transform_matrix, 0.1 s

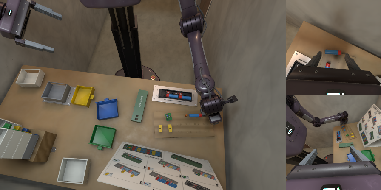R 299 -173 449, 1 81 -59, 97 -14 -19, 110. L 493 427 62, -7 36 -93, 99 17 0, 77. Base. Camera 692 113 806, -40 -3 -92, 4 100 -5
right matrix: 0.235 0.972 0.006 0.299 0.569 -0.143 0.810 -0.173 0.788 -0.187 -0.587 0.449; gripper: 0.110
left matrix: -0.158 0.985 -0.065 0.493 0.917 0.171 0.360 0.427 0.366 -0.003 -0.931 0.062; gripper: 0.077
base: 0.000 0.000 0.000

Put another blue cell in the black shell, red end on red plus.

right matrix: 0.235 0.972 0.006 0.299 0.570 -0.143 0.809 -0.173 0.788 -0.186 -0.587 0.449
left matrix: -0.157 0.986 -0.064 0.493 0.918 0.170 0.359 0.429 0.365 -0.003 -0.931 0.053
